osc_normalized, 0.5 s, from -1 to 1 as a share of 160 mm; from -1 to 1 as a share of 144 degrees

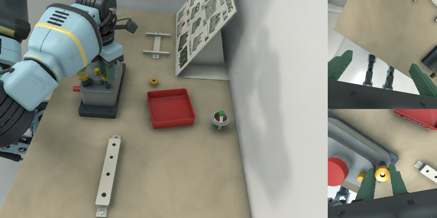R 410 -340 131, 2 1 -100, 41 -91 0, 27. L 472 83 233, 0 0 -100, 0 -100 0, 110. Base. Camera 337 -942 661, 26 61 -75, 94 -33 5

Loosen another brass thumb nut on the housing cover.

[0.000, -0.002, 0.000, -0.002, 0.000, 0.442, 1.00, 0.000, 0.000, 0.000, 0.000, 0.000, 0.000, -1.00, 0.000, 0.000, 0.000]
